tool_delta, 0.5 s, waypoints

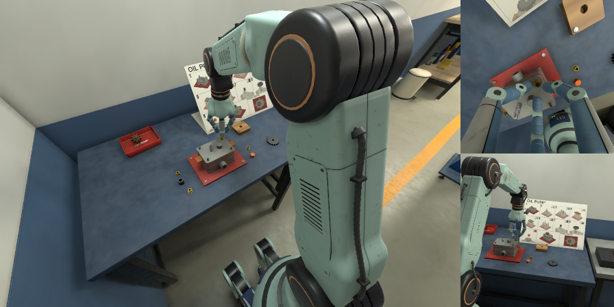R -32 435 490, -1 100 0, 90 1 -43, 22, tips 0 -19 147, 16 9 147, -16 10 147. Camera 554, 0 76 65, 100 0 0

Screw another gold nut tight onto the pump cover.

R465496473500500435499t500500500i500501500m500500500
